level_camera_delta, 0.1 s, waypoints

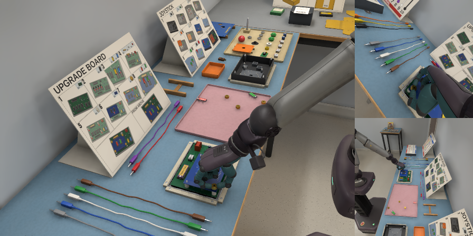R 77 663 625, 0 100 0, -100 0 7, 4, tips 18 33 106, 19 59 108, 6 45 62, -10 42 56, -22 42 51. Base. Camera 693, -2 57 82, 100 3 0

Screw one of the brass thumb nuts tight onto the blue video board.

R501500500501550499496t501506498i500493496m500500501r499500501l500500500 B500500500
